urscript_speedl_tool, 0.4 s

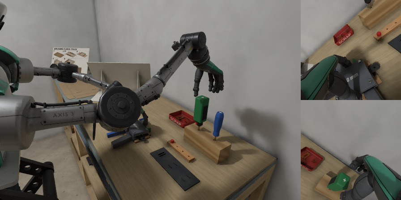R 215 243 647, 1 100 0, 84 -1 54, 74, tips 15 2 124, 21 91 125, 4 92 125, -12 92 122, -28 94 108. L -67 454 716, -6 100 -4, -84 -7 -54, 76, tips 15 0 126, 24 -91 126, 7 -91 125, -10 -43 56, -22 -42 51. Base. Camera 508, 0 40 92, 100 0 0

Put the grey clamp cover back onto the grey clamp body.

speedl(in_tool([0.000, 0.000, 0.000, 0.00, 0.00, 0.00]), a=5) # right
rq_move(57) # right
set_thumb([0.000, 0.000, 0.000]) # right
set_index([0.000, 0.000, 0.000]) # right
set_middle([0.000, 0.000, 0.000]) # right
set_ring([0.000, 0.000, 0.000]) # right
set_little([0.000, 0.000, 0.000]) # right
speedl(in_tool([-0.001, -0.005, 0.003, 0.10, -0.01, 0.00]), a=5) # left
rq_move(90) # left
set_thumb([0.000, 0.000, 0.000]) # left
set_index([0.000, 0.000, 0.000]) # left
set_middle([0.000, 0.000, 0.000]) # left
set_ring([0.000, 0.000, 0.000]) # left
set_little([0.000, 0.000, 0.000]) # left
set_base([0.000, 0.000, 0.000])
